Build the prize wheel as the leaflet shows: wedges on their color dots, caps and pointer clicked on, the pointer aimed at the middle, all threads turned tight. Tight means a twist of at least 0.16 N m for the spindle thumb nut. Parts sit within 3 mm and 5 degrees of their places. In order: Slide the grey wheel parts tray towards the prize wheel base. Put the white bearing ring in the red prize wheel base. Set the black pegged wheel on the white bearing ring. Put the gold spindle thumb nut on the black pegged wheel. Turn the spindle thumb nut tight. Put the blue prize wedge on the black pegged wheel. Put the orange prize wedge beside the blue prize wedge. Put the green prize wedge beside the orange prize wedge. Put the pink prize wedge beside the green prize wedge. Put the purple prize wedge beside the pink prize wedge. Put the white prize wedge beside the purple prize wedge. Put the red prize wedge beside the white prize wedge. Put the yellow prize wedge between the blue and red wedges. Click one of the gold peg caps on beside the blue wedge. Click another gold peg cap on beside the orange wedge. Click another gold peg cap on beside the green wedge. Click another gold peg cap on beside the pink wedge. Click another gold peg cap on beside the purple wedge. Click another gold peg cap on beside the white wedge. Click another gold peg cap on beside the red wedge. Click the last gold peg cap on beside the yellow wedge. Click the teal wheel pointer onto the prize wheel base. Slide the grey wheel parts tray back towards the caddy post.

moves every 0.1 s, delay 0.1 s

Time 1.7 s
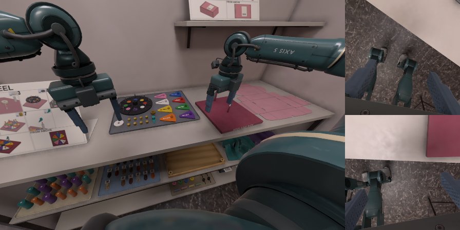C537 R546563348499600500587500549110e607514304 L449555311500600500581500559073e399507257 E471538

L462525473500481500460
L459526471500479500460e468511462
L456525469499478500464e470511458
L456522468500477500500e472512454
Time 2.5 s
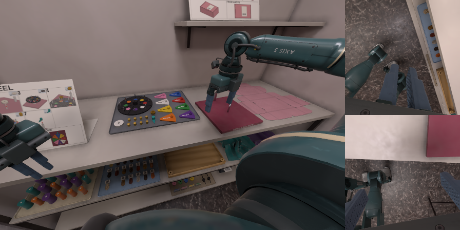C537 R546563348499600501587500549110e608514304 L414574285500600501530499595014e375517224 E471538

L457509469499478500500
L461506472500480500500
L467504477500483501500
L474502481500487501500
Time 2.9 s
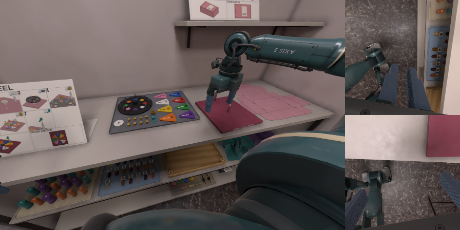C537 R546563348499600500587500549110e608514304 L396578272501600500500500600014e371525204 E471538

L482501487499491501500
L488500491499494500500
L494500496500497500500
hold
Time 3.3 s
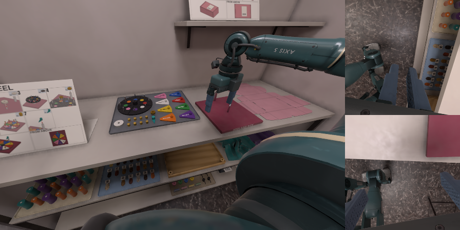C537 R546563348499600501587500549110e608514304 L389578267500600500487500599014e371528195 E471538

hold
hold
B500497498
B501493495
B502487491
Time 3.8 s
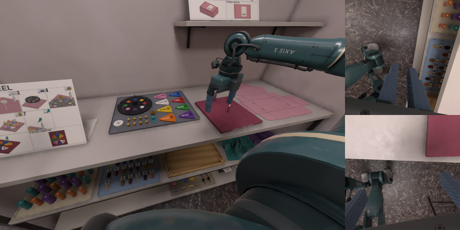C537 R546563348499600501587500549110e607514304 L389578267500600500487500599014e371528194 E471538

B503482487
B503477484
B503473481
B503469478
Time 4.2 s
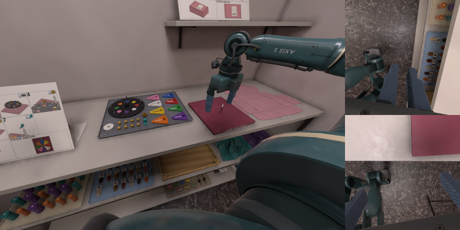C537 R546563348499600501587500549110e606514303 L389578267500600500487500599014e371528193 E471538

B504466476
B504464475
B504462474
B504462473
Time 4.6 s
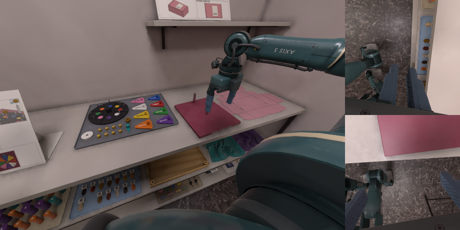C538 R546563348499600501587500549110e605514303 L389578267500600500487500599014e370528192 E471538

B504462473
B504464474
B504465476
B504468478
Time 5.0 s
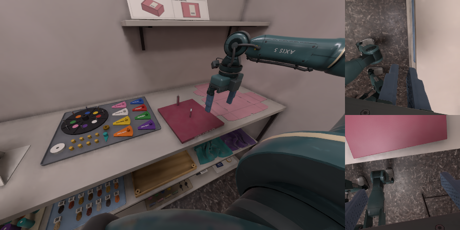C538 R546563348499600501587500549110e605514303 L389578267500600500487500599014e370528192 E471538

B504471480
B503475482
B502480485
B502485489
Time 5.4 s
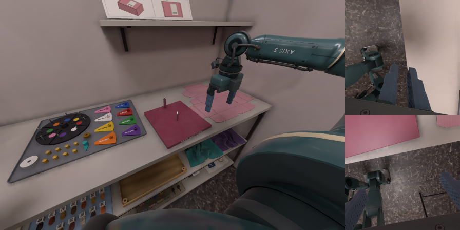C538 R546563348499600500587501549110e606514303 L389578267500600500487500599014e371528193 E471538

B501490493
hold
B501497498
B503494495
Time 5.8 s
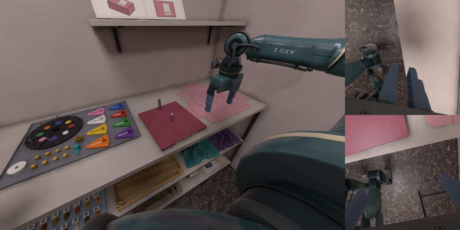C538 R546563348499600500587501549110e607514304 L389578267500600500487500599014e371528194 E471538

B506487490
B508481486
B509476482
B511472479
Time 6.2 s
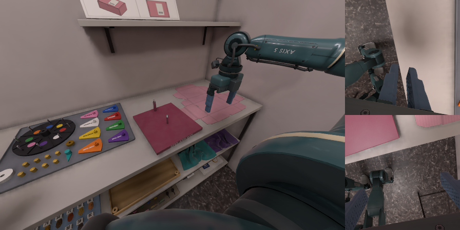C537 R546563348499600501587500549110e606514303 L389578267500600500487500599014e371528193 E471538

B513469476
B514466474
B514464473
B514462472
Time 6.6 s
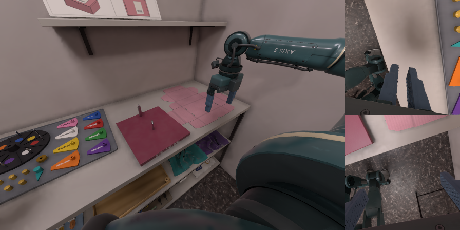C538 R546563348499600501587500549110e606514303 L389578267500600500487500599014e370528191 E471538

B515462472
B515463472
B514465473
B513467475
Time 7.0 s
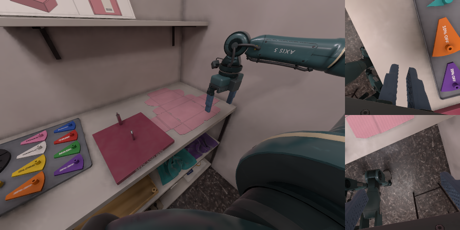C538 R546563348499600500587500549110e605514303 L389578267500600500487500599014e370528191 E471538

B512470477
B510474480
B508480484
B506485488
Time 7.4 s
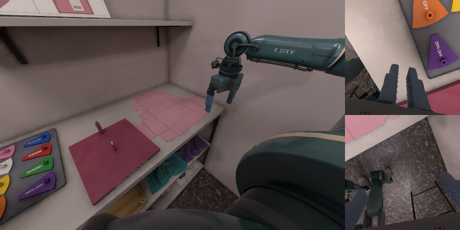C538 R546563348499600500587501549110e606514303 L389578267500600500487500599014e371528193 E471538

B505490493
B502495497
hold
hold
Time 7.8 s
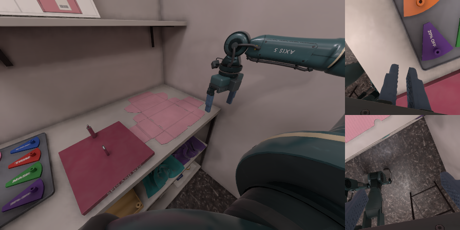C538 R546563348499600500587501549110e607514303 L389578267500600500487500599014e371528194 E471538

hold
hold
hold
hold
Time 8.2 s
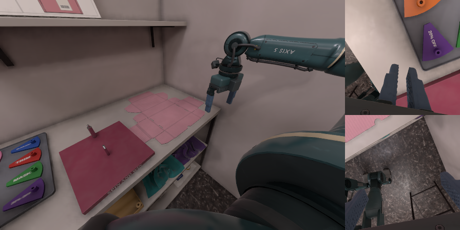C537 R546563348499600501587500549110e607514304 L389578267500600500487500599014e371528194 E471538

E501500
E515501
E543502
E578504
E608505
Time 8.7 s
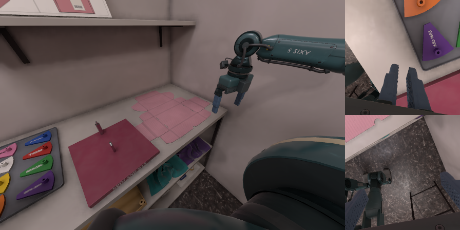C538 R557563343499600501591500541110e614514294 L393578277500600500496500600014e369528206 E476538

E625506
E625506
E607505
E574503
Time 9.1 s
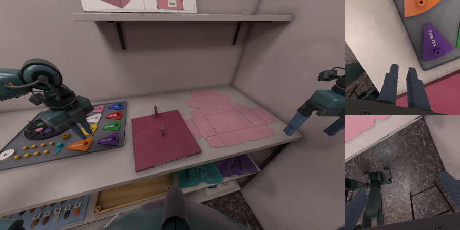C539 R605562302500600501600500492110e631513231 L429577323500600500545500589014e374527273 E505540

hold
hold
hold
hold
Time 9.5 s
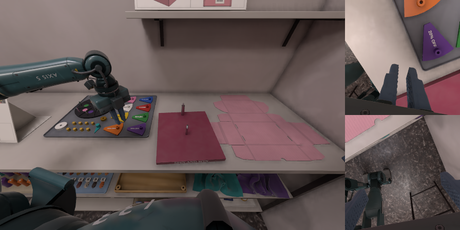C540 R617562281500600501596500473110e629513206 L449577335500600500561500579014e385527296 E516540

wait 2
L499500500
L495503501500498500500
L489505501500495500500
L481509502500492500500
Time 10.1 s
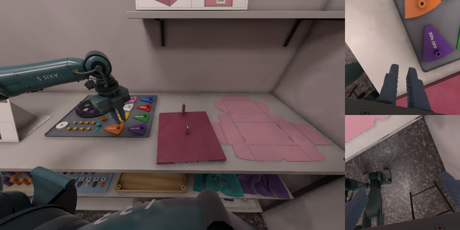C540 R617562280500600501596500473110e629513206 L448578335500600500560500580014e384528296 E516540

L474512503500489500500
L466515504500486500500
L459517505500483500500
L453519505500480500500
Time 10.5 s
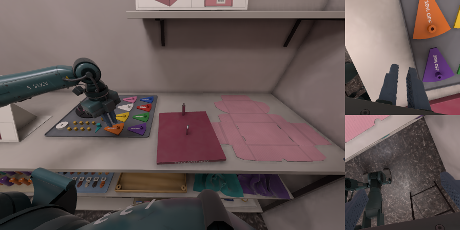C540 R617562280500600501596500473110e629513206 L435583336500600500545500589014e379532289 E516540

L449520506500478500500
L451519506500479500500
L456517505500482501500
L465515504500485501500
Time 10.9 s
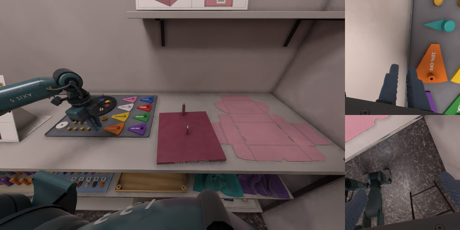C540 R617562280500600501596500473110e629513206 L415591339501600500516500599014e374538278 E516540

L473514504501489500500
L483513502500493500500
L491511501500496500500
L497506501
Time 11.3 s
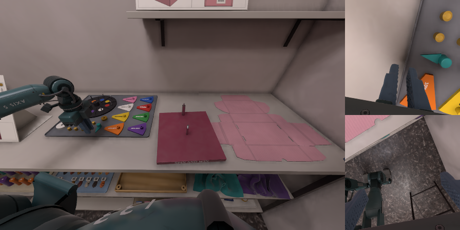C540 R617562280500600501596500473110e629513206 L405597340500600500502500600014e372539273 E516540

L499502500
hold
hold
L503505504
L504512507500500499500
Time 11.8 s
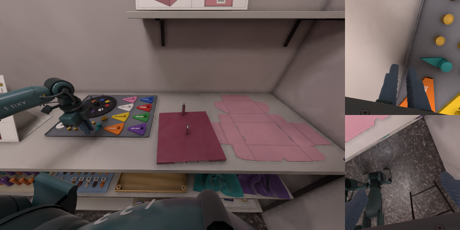C540 R617562280500600501596500473110e629513206 L405598340500600500501500600014e372539272 E516540

L503520505
L501524502
L500521500
L500515500
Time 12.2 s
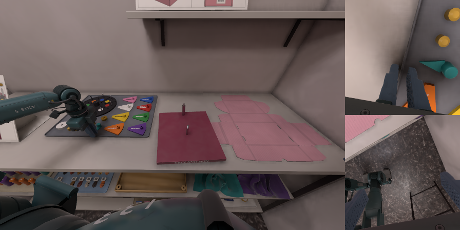C540 R617562280500600501596500473110e629513206 L406607342501600500501500600014e373539275 E516540

hold
L500502500
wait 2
L500500500499500499486
hold
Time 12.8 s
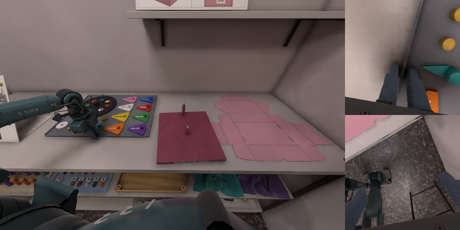C540 R617562280500600501596500473110e629513206 L406609342501600500501500600014e373539276 E516540

L500500500500500500500
hold
L500501498
L500501496
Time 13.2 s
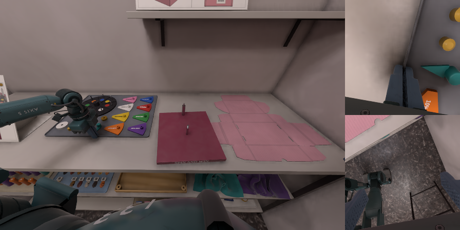C540 R617562280500600501596500473110e629513206 L406609342502600499501500600003e373539276 E516540

L500501491
L500501485
L499501481
L499501477e496506480
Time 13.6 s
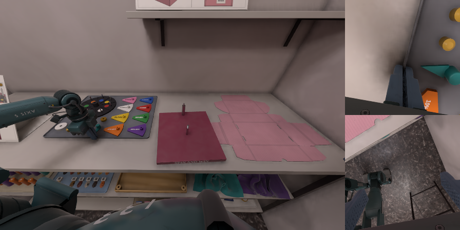C540 R617562280500600501596500473110e629513206 L406609339502600500501500600003e372540273 E516540

L499501474e496508478
L499501471e495508474
L499501470e496508473
L499501470
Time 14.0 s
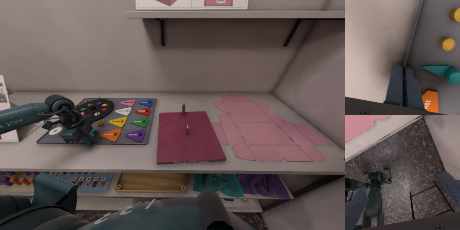C540 R617562280500600501596500473110e629513206 L406609329502600500501500600003e370542264 E516540

L500501471
L500501471
L499501472
L499501473
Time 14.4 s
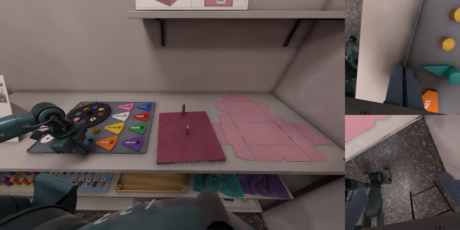C540 R617562280500600501596500473110e629513206 L406609318502600500501500600003e369545252 E516540

L499501477
L499501481
L500501485e502504486
L500501489
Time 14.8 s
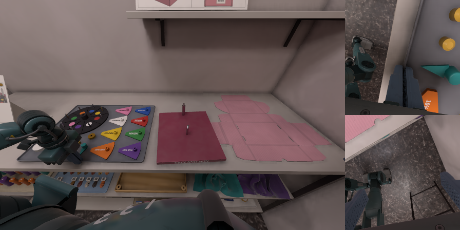C540 R617562280500600501596500473110e629513206 L405609309502600500501500600003e369546243 E516540

L500501493
hold
hold
hold
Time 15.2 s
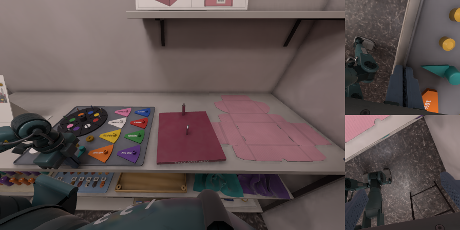C540 R617562280500600501596500473110e629513206 L405609306502600500501500600003e370547240 E516540

L500500500500500500500
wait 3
L500500500500500500540
L500500500500500500540
L500500500500500500540
L500500500500500500540
L500500500500500500540
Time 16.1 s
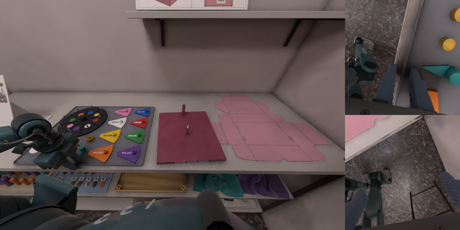C540 R617562280500600501596500473110e629513206 L405609306502600500501500600024e370547240 E516540

hold
hold
hold
hold
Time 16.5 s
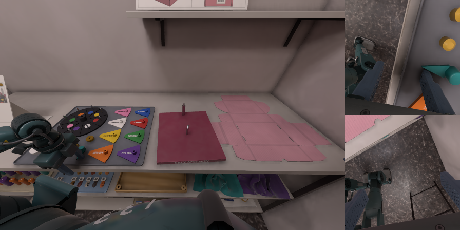C540 R617562280500600501596500473110e629513206 L405609306502600500501500600060e370547240 E516540

hold
L500498500
L500493499
L497487500
